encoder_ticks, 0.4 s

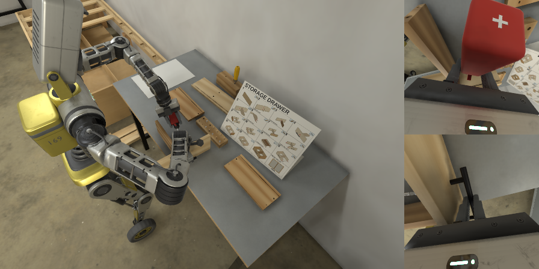R joints 89 69 -119 124 71 -65 61, 328 -281 57, 2 0 -100, -4 -100 0, 11. L joints 86 14 -104 99 78 -50 155, 403 -89 113, 10 -42 -90, 90 -35 26, 42. Torso joints 447. Base. Camera 91 -765 1001, 34 49 -80, 82 -58 0
3062,2833,695,3455,2859,1305,2744,11,3028,2205,860,3171,2939,1474,3808,42,447,0,0,2048

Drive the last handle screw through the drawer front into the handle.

3060,2832,694,3455,2856,1306,2745,0,2930,2223,941,3026,3199,1427,3712,1,448,0,0,2048
